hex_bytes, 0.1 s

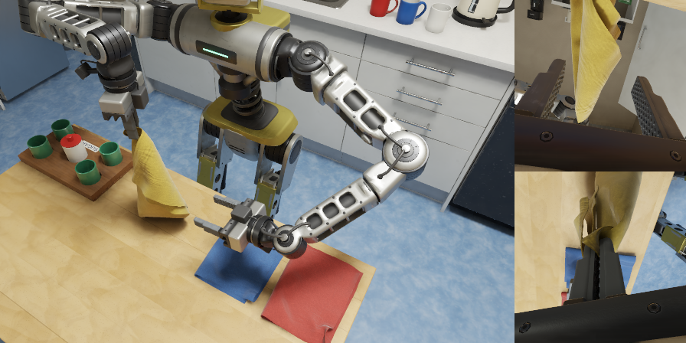R -263 564 654, 0 100 0, 15 0 99, 2. L -103 721 562, -85 15 50, -51 0 -86, 66. Base. Camera 1691, 1 72 69, 100 -1 0

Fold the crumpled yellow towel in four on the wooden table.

8037FF7F48037FD71CFFF7AE8037FF8017DB7F9667800800800
